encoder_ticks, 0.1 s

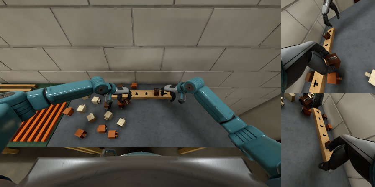R joints 28 33 -33 98 46 -66 -12, 483 -187 106, 1 -4 -100, 73 68 -2, 59, tips 15 10 125, 21 84 125, 4 84 125. L joints 64 41 -86 97 66 -40 6, 459 100 109, -5 -4 -100, -60 80 0, 34, tips 16 -22 124, 21 -71 125, 4 -71 125. Torso joints 432. Base. Camera 107 0 641, 61 0 -79, 0 -100 0
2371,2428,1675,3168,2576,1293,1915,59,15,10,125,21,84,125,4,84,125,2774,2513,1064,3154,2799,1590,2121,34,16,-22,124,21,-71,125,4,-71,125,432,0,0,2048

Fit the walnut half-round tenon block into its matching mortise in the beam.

2371,2428,1675,3168,2576,1293,1915,59,15,10,125,21,84,125,4,84,125,2742,2506,1112,3087,2832,1611,2237,20,17,-47,117,20,-54,121,4,-62,122,432,0,0,2048
